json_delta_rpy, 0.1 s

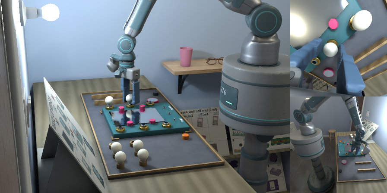R 540 -200 62, 0 0 -100, 46 -89 0, 45. Base. Camera 948 1399 663, -28 -90 -34, -96 29 1

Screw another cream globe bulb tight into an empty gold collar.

{"arm": {"position": {"x": 3.3, "y": 2.8, "z": 0.2}, "rotation": {"roll": 0.0, "pitch": 0.0, "yaw": 11.2}}}
